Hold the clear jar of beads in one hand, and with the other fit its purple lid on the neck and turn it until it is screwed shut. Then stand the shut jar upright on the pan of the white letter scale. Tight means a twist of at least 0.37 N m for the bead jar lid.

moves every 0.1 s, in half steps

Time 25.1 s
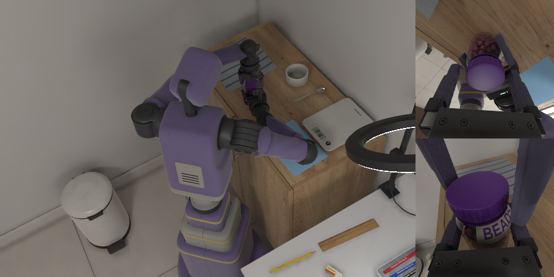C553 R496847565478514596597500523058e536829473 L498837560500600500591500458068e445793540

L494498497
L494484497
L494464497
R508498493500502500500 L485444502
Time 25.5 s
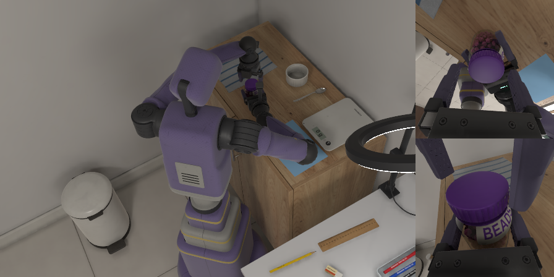C553 R497847565478514596597500522058e536829473 L497832560500600500591500458068e444791540

R522496487500504500500 L470430508
R545496478502506499500 L447432517
R568496470502508499500 L429442525
R586494464500510500500 L432458523
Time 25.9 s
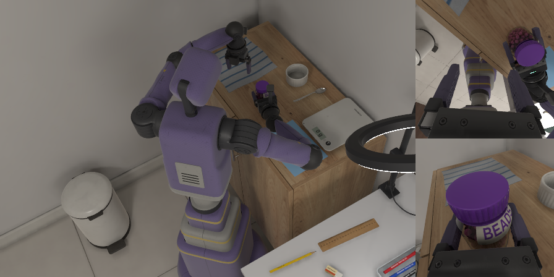C553 R509847560482514597598500518058e538826465 L486818565500600500591500458068e436785544

R593494462500512500500 L451472515e466482513
R595494461500512500500 L472486507e482484506
R593492462502512499500
R593494462502512499500
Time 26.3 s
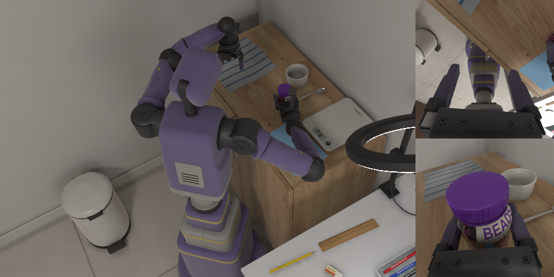C553 R529845552490513599599500510058e538824452 L481816566500600500591500458068e430782546

R596498458499514498500e436562458
R600500453497514499500e454542476
R597496455500512500500e473524493
R598496457500514500500
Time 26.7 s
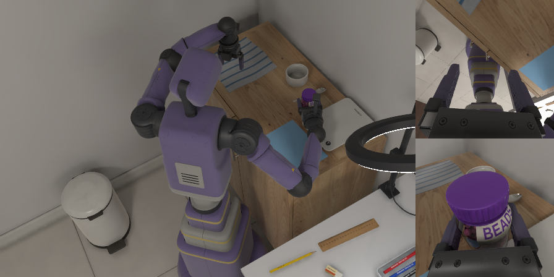C553 R551845543499515599600500501058e528833445 L481816566500600500591500458068e430783546

R596494458500514500500
R592496460502512499500
R589500462502512499500
R576506467500510500500
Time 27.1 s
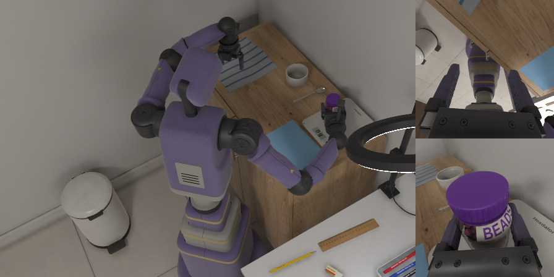C553 R571845535507514599600500493058e528834447 L481816567500600500591500458068e430782546

R559512475500508500500
R537512483500506500500
R517510490500504500500
R504506495
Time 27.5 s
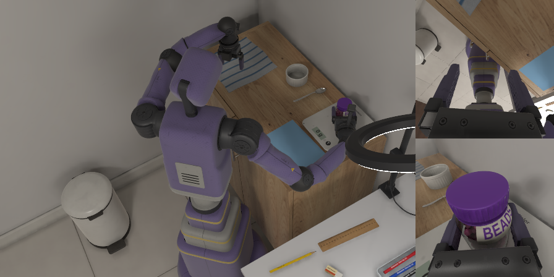C553 R579848532510514598599500490058e529834451 L481816567500600500591500458068e430782546

R499500498
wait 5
L496498498
hold
hold
hold
R496500498
R496504498
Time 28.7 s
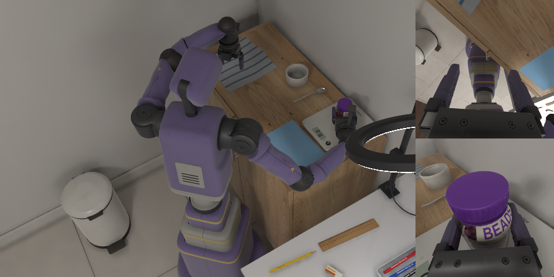C553 R579849532510514598599500490058e529834451 L481816567500600500591500458068e430782546

R497504499
R497504499
R496504498
hold
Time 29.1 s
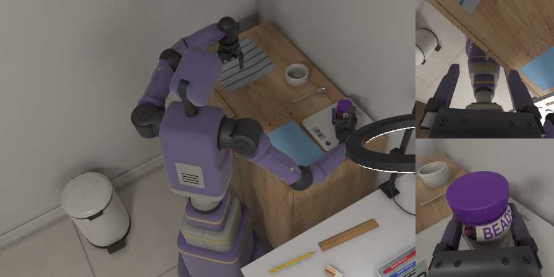C553 R579850532510514598599500490058e529835452 L481816567500600500591500458068e430782546

R496500498
R497502499
R497498499
hold
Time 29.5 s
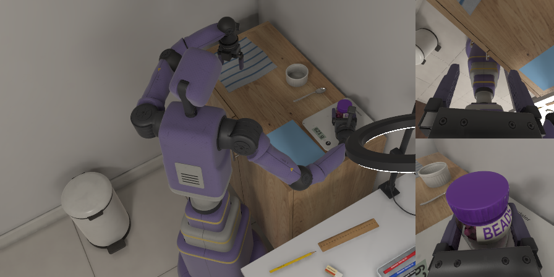C553 R579850532510514598599500490058e529835452 L481816566500600500591500458068e430782546

hold
hold
hold
hold
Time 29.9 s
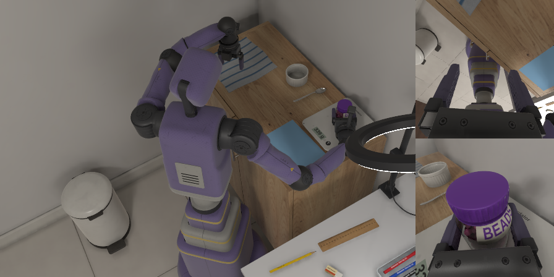C553 R579850532510514598599500490058e529835452 L481816567500600500591500458068e430782546

R496498498500500500510
hold
hold
hold
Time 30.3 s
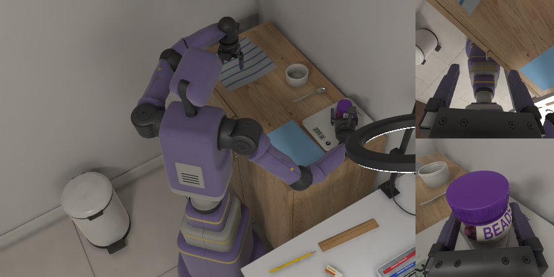C553 R579851532510514598599500490068e529835452 L481816567500600500591500458068e430782546

hold
R497494490
R495494480
R491490461
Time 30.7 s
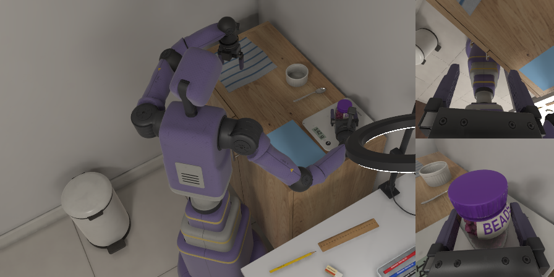C553 R579850530510514598599500490068e528835450 L481816567500600500591500458068e430782546

R489484442
R489474433
R489462437
R490460450
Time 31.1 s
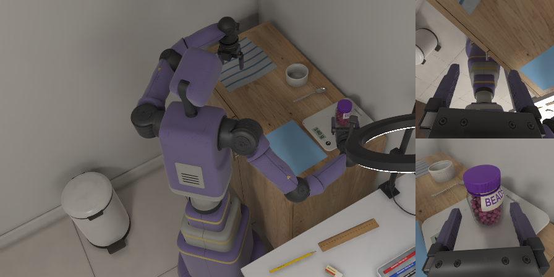C553 R577845517511515598599500489068e525833439 L481816566500600500591500458068e430782546

R493466467
R496478481
R496490493
R496496498
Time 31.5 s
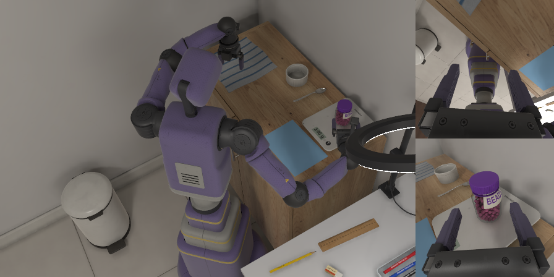C553 R576840512510515598599500490068e524831435 L481816567500600500591500458068e430782546

hold
hold
hold
hold
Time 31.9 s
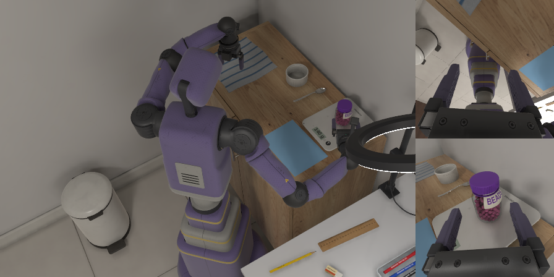C553 R576840512510514598599500490068e524831435 L481816567500600500591500458068e430782546

hold
hold
hold
hold
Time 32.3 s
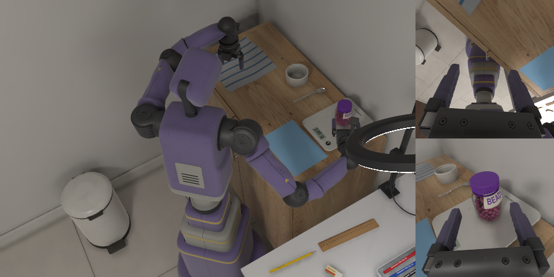C553 R576840512510514598599500490068e524831435 L481816567500600500591500458068e430782546

done
